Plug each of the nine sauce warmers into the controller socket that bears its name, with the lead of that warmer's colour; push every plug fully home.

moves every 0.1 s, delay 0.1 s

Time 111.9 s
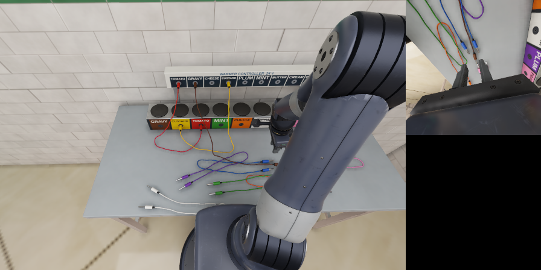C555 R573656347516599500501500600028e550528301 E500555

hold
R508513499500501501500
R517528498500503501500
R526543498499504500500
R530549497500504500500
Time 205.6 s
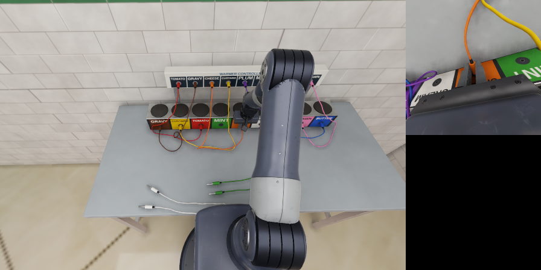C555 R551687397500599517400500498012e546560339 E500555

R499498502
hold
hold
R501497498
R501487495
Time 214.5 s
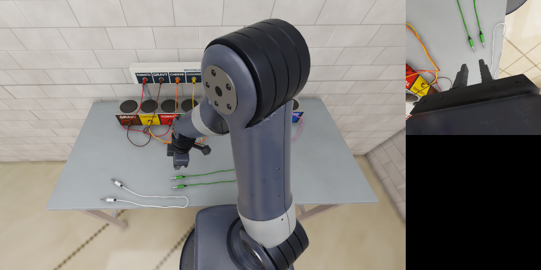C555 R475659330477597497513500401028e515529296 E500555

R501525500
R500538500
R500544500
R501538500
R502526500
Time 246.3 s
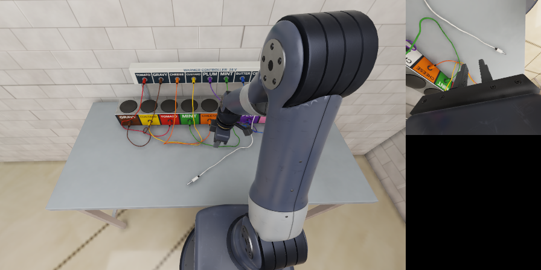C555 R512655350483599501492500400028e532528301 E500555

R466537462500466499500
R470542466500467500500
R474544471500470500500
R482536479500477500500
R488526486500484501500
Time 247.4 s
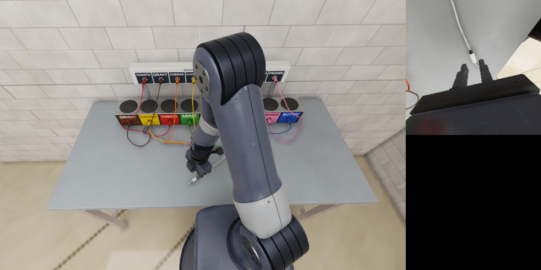C555 R493682329488599491559500419028e510542315 E500555

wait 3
R499511500500498500500
R498523500500497500500
R499527499500498500500
R500522499
R501515500500499501500
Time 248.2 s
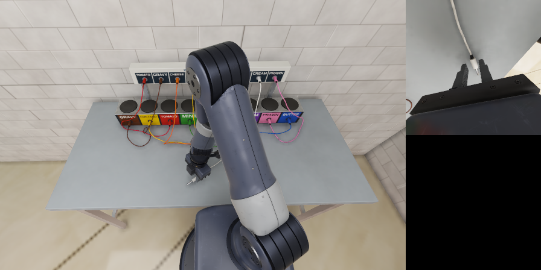C555 R493691329488599490561500421028e507548321 E500555

R501508500
R501503499500500500500
hold
hold
R500501499500500500472
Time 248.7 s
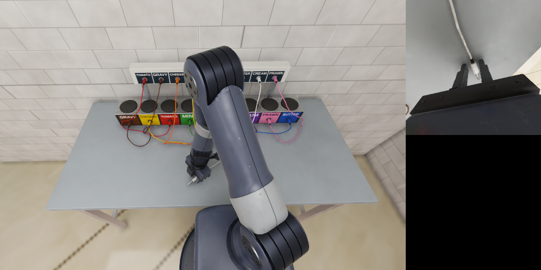C555 R493694329488599490562500421028e505552324 E500555

hold
hold
hold
hold
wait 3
R501487499
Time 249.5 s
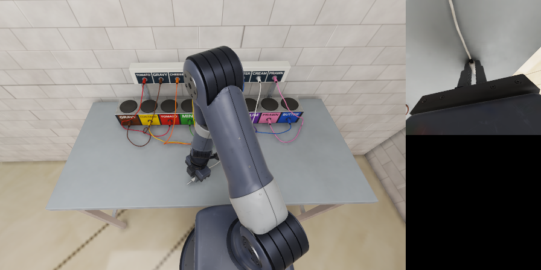C555 R493694329488599490562500421012e505552324 E500555

R501472500500503501500
R503459502500515500500
R507453505500528500500
R516450514500537500500
R526452523499542500500
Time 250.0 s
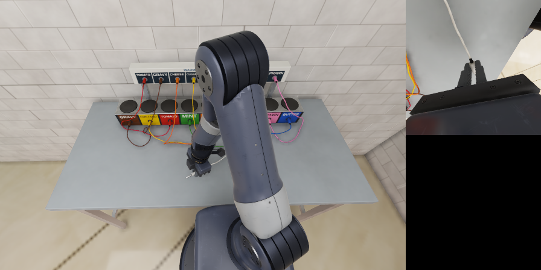C555 R495675331485599495537500407012e517535309 E500555

R534462530499545500500
R539476534500545499500
R542491538500544499500
R546503540500545500500
R547513542500544500500
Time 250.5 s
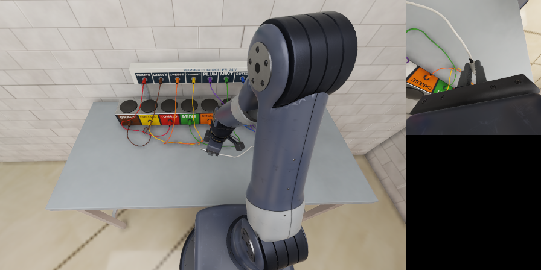C555 R512661347485599505463500407012e530529303 E500555

R547518543500545499500
R545523544500545499500
R541526544500544499500
R534531545500540499500
R524532542501532500500
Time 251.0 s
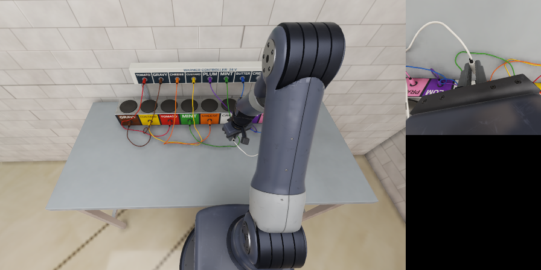C555 R538672373496599514404500473012e540543324 E500555

R512527533501519500500
R504521525501509500500
R500512513
hold
hold
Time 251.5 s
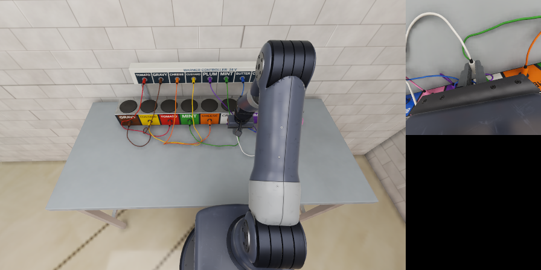C555 R543683386499599515400500498012e541552333 E500555

hold
hold
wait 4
R500504506
R500508512500500499500
R501508515
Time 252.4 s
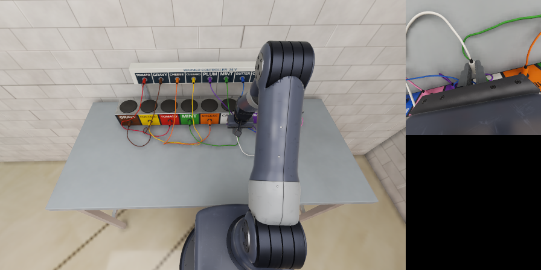C555 R542684387499599515400500497012e541553334 E500555

R500506515
R499503514
R495500511
R487499507
R479500503
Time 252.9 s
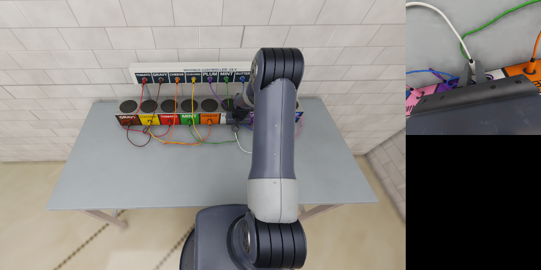C555 R541687395500599515400501497012e540559338 E500555

R473503500
R470505498
R472506498
R475505499
R483504499
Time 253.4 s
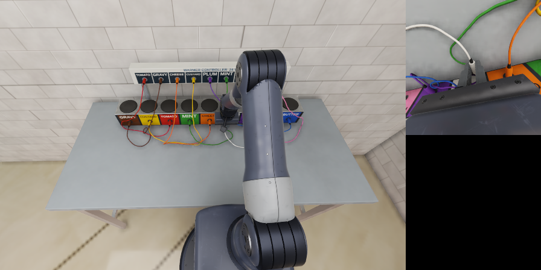C555 R528689396500599515400501497012e531561339 E500555

R495501499
R513496499
R528492498
R532491497
R528492497
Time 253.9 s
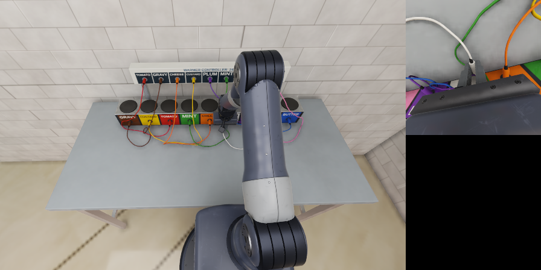C555 R529689395500599515400500497012e532560339 E500555

R517495498
hold
hold
hold
R500499499500501500500
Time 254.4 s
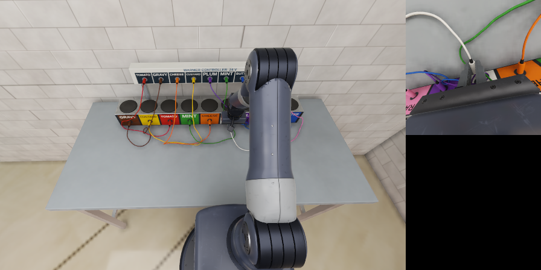C555 R536687395500599515400501497012e537559338 E500555

R501499499500501501500
R501499500
R501499501
R500499505
R500499509
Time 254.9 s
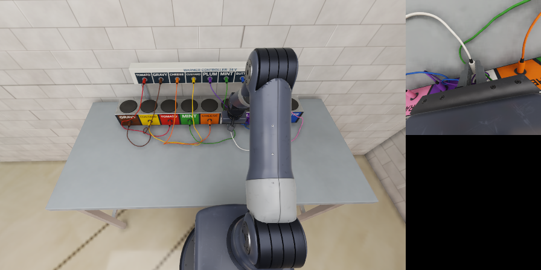C555 R537687395499599515400500498012e537559338 E500555

R500499511
R500499513502500500500
R500499514
R500499515502500500500
R500498517503500500500
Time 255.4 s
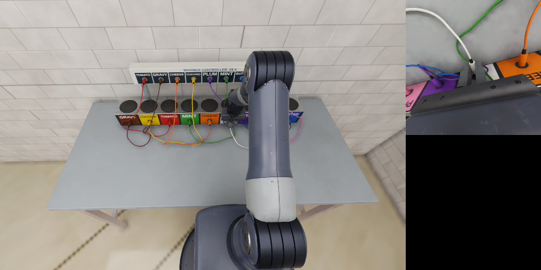C555 R536687401500599516400500498012e537562340 E500555

R500498518504500500500
R500498514
hold
hold
R500498507
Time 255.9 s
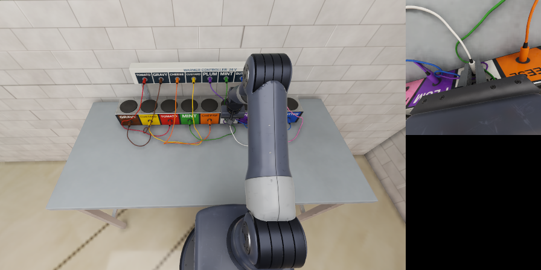C555 R536687405500599516400500498012e537564342 E500555

R500498503504500500516
R500498502
hold
hold
R500496500
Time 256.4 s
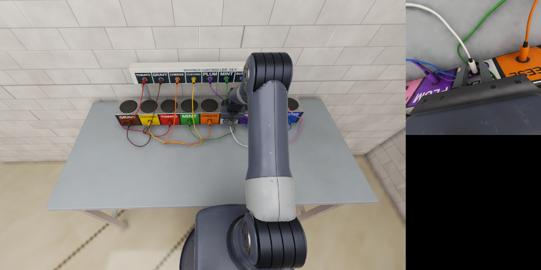C555 R536687404500598518400500498028e537563341 E500555

R500486495
R501474488
R501470470
R501470452500500500532
R501470444
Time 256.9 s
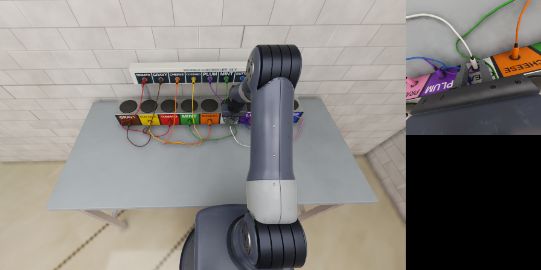C555 R536678398500598520400500498028e537554334 E500555

R502469442
R502467442
R501464444
R501462447
R501463450
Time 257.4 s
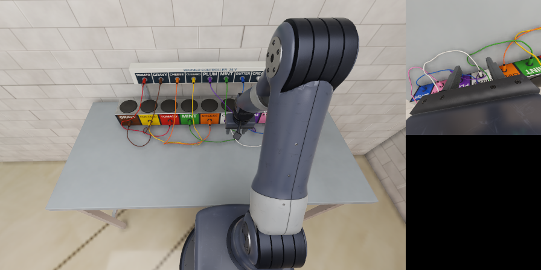C555 R537660368500598520400500498060e538532309 E500555

R501471460
R501480472
R501489486
R501496496
hold
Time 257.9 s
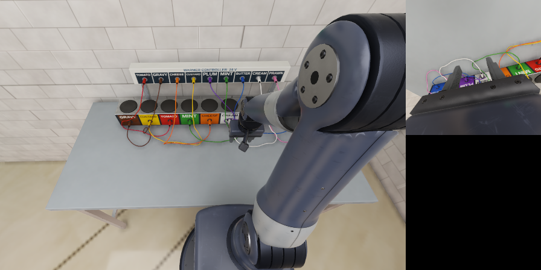C555 R537646350500598520400500498060e538522286 E500555

hold
hold
hold
hold
R501500500
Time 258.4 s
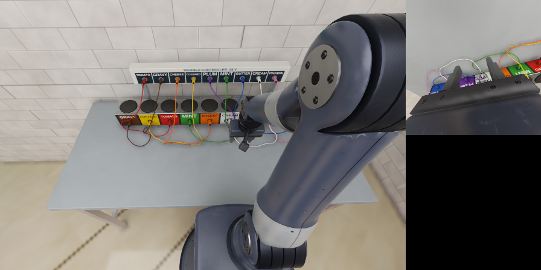C555 R537647350500598519400500498060e538522286 E500555

hold
hold
hold
hold
hold
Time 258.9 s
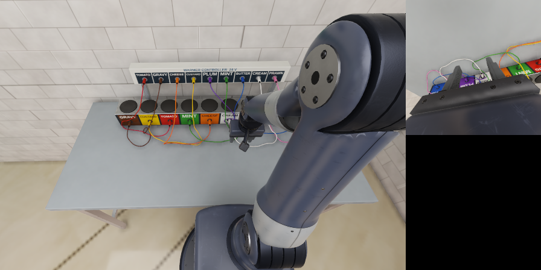C555 R537647350500598519400500498060e538522286 E500555

done
